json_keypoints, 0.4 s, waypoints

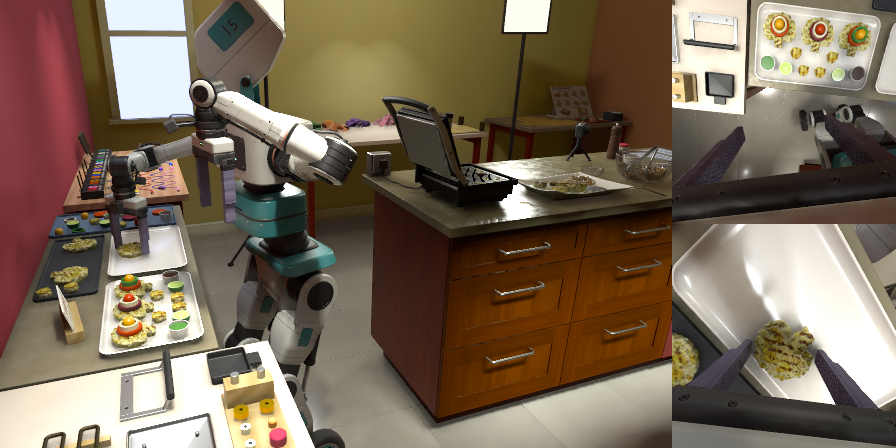R 416 -183 24, 0 0 -100, -50 87 0, 102. L 330 339 277, 0 0 -100, 0 -100 0, 128. Base. Camera 749 1414 648, -54 -77 -34, -82 57 0
{"right": {"points": [415.6, -183.0, 144.0, 446.3, -235.7, 24.0, 385.9, -130.1, 23.9]}, "left": {"points": [330.3, 339.4, 397.0, 330.3, 265.3, 277.1, 330.2, 413.3, 277.0]}, "base": [0.0, 0.0, 0.000]}

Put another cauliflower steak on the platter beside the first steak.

{"right": {"points": [421.5, -187.7, 163.4, 450.9, -241.1, 43.5, 391.0, -135.2, 43.4]}, "left": {"points": [330.4, 339.4, 397.1, 330.5, 265.3, 277.1, 330.3, 413.3, 277.0]}, "base": [-0.6, 0.0, 0.000]}
